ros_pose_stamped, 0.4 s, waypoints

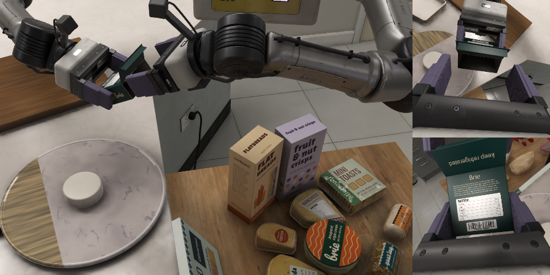R 448 -231 296, 27 93 -26, 95 -29 -6, 76. L 471 -160 351, -28 -84 -47, -95 29 5, 87. Base. Camera 1065 7 761, -73 -9 -68, -12 99 -1
right_pose: {position: {x: 0.4479, y: -0.2314, z: 0.2956}, orientation: {x: -0.650, y: -0.458, z: -0.474, w: 0.379}}
right_gripper: {position: 0.0760}
left_pose: {position: {x: 0.4714, y: -0.1596, z: 0.3508}, orientation: {x: 0.518, y: -0.681, z: 0.290, w: 0.428}}
left_gripper: {position: 0.0868}
base: {forward: 0.0000, left: 0.0000, turn_left: 0.000}

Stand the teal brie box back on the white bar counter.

right_pose: {position: {x: 0.4465, y: -0.2291, z: 0.2976}, orientation: {x: -0.648, y: -0.455, z: -0.476, w: 0.383}}
right_gripper: {position: 0.0737}
left_pose: {position: {x: 0.4605, y: -0.1890, z: 0.3255}, orientation: {x: 0.518, y: -0.681, z: 0.291, w: 0.428}}
base: {forward: -0.0001, left: 0.0002, turn_left: 0.000}
